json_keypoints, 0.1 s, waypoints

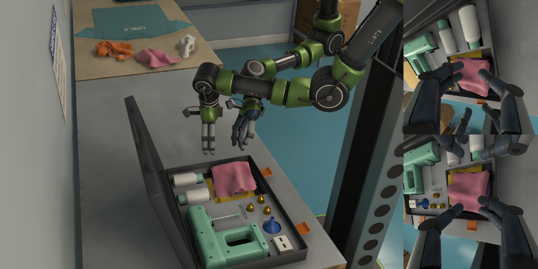R 408 17 131, 34 33 -88, 8 -94 -32, 26, tips 0 -22 146, 12 21 147, -12 21 147. L 510 13 127, 7 38 -92, -30 -87 -38, 26, tips 0 22 145, 12 -21 147, -12 -21 147. Base. Camera 758 1035 884, -18 -81 -56, -98 21 0
{"right": {"points": [367.3, -22.6, 237.1, 406.2, 38.9, 138.9, 410.1, -4.7, 124.0], "thumb": [0.0, -22.2, 145.6], "index": [11.5, 20.9, 146.9], "middle": [-11.5, 21.5, 146.6]}, "left": {"points": [500.8, -32.5, 237.2, 502.7, -7.1, 117.7, 516.6, 33.3, 135.5], "thumb": [0.0, 22.4, 145.5], "index": [11.5, -20.8, 146.7], "middle": [-11.5, -21.2, 147.1]}, "base": [0.0, 0.0, 0.000]}

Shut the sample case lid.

{"right": {"points": [367.1, -22.2, 237.8, 406.1, 39.2, 139.5, 409.9, -4.1, 124.8], "thumb": [0.0, -23.7, 145.1], "index": [11.5, 20.7, 146.9], "middle": [-11.5, 22.5, 146.6]}, "left": {"points": [500.9, -31.2, 238.7, 502.7, -7.5, 118.7, 516.9, 33.9, 136.4], "thumb": [0.0, 22.5, 145.4], "index": [11.5, -20.4, 147.1], "middle": [-11.5, -21.1, 147.2]}, "base": [0.0, -0.1, 0.000]}
